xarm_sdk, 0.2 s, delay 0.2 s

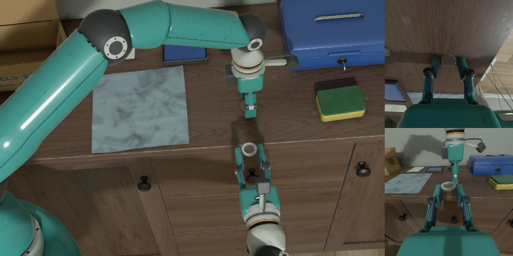R 540 316 65, -9 100 0, 100 9 0, 30. L 550 480 15, 0 0 -100, 9 -100 0, 42. Camera 494 -264 1080, -6 54 -84, 100 -3 -9
right.set_servo_cartesian([539.7, 316.1, 64.6, -138.1, -89.8, 53.0])
right.set_gripper_position(264)
left.set_servo_cartesian([549.9, 479.9, 14.5, 179.9, 0.1, 5.1])
left.set_gripper_position(370)

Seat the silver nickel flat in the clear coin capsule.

right.set_servo_cartesian([539.8, 316.1, 64.7, -173.6, -89.9, 88.5])
right.set_gripper_position(187)
left.set_servo_cartesian([554.0, 521.7, 40.6, 180.0, -5.5, 5.1])
left.set_gripper_position(247)
